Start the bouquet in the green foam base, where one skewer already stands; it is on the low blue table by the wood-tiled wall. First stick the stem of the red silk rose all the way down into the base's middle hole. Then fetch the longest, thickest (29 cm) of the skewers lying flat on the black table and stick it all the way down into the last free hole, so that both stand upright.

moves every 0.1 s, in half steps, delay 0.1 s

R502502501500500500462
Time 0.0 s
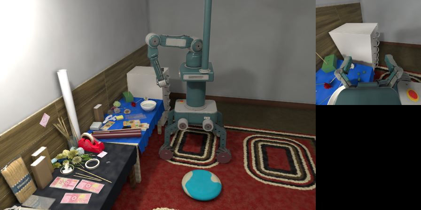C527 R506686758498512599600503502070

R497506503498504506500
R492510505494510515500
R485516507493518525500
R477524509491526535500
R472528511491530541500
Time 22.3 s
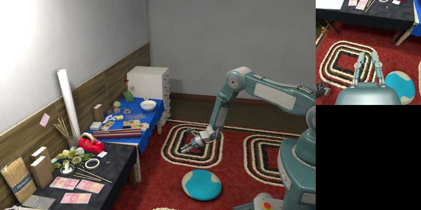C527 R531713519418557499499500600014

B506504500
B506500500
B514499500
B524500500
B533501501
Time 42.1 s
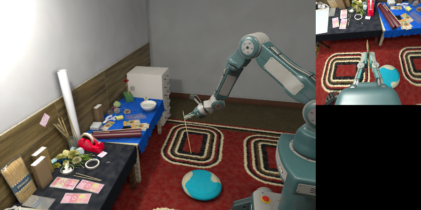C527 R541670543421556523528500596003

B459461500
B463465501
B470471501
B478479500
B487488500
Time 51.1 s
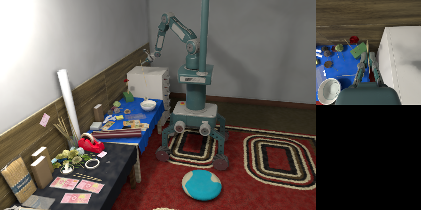C527 R457671821420555522526500596003

R412524505504498512500
R406526505504496512500
R408524506503498514500
R414524501503498514500
R420524495504498512500
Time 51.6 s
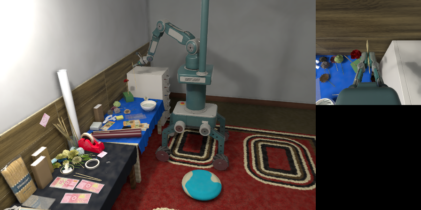C527 R434677822414546521524500597003

R433520490503500508500
R446518486502500505500
R461514485
R473510487
R486504492
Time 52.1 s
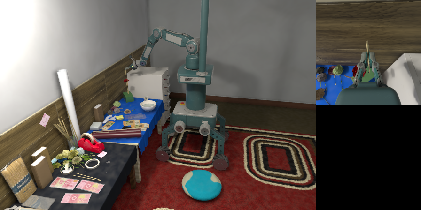C527 R416682820411540521523499597003

hold
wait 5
R503500499
hold
R502500501
hold
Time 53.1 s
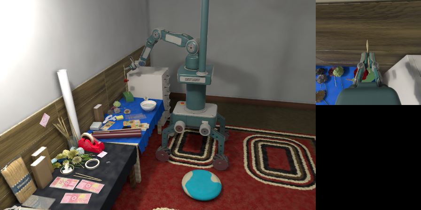C527 R415683819411540521523499597003

R502504501
R504512500
R504516500
R502514501
R500512500
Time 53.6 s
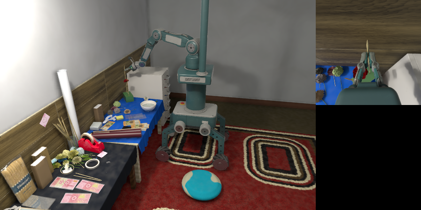C527 R415685819411540521523499597003

R501512498
R501516498
R503520499
R503524499
R503526499
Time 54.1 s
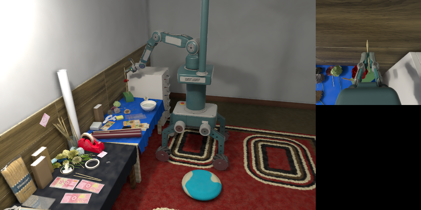C527 R415689819411540521523499597003

R501530498
R500530500
R503530499
R503528499
R503524499
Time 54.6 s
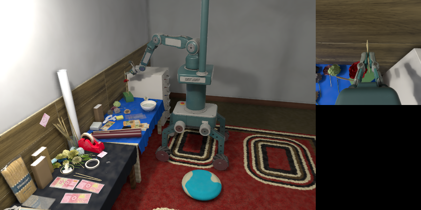C527 R415696819411540521523499597003

R503520499
R503516499
R503512499
hold
hold
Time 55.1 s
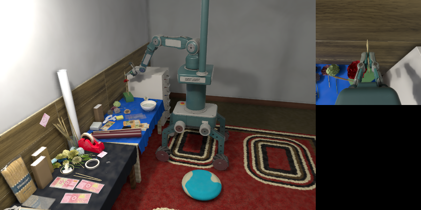C527 R415698820410539521523499597003

hold
R503504499499500497510
R504500500499500497508
R513496499
R523492496
R538488491
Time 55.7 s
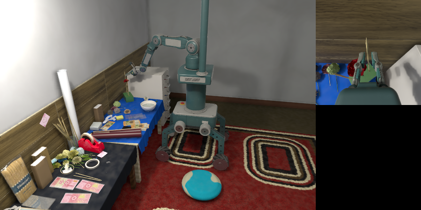C527 R417698819411540521523499597014

R550482487499500497500
R557470485497500492500
R559456486496500488500
R557442485496500481500
R553436484495500479500
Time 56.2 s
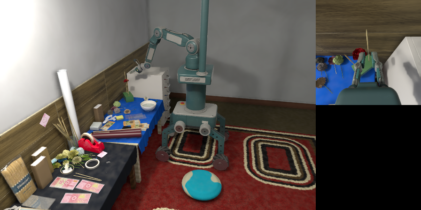C527 R431689816414547521523500597014

R543444489494500483500
R531460492496500488500
R517480496498500493500
hold
hold
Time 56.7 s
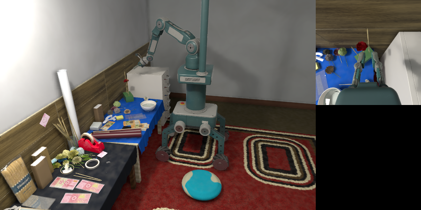C527 R439678814420557519523500597014

hold
hold
hold
hold
hold
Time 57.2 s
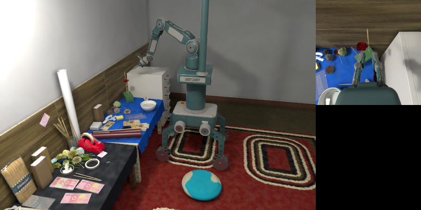C527 R439678814420557519523500597014

hold
hold
hold
hold
hold
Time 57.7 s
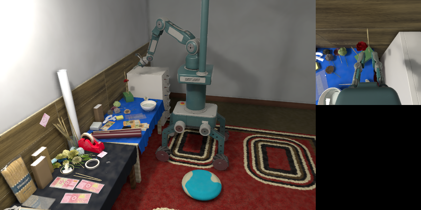C527 R439678814420557519523500597014

done
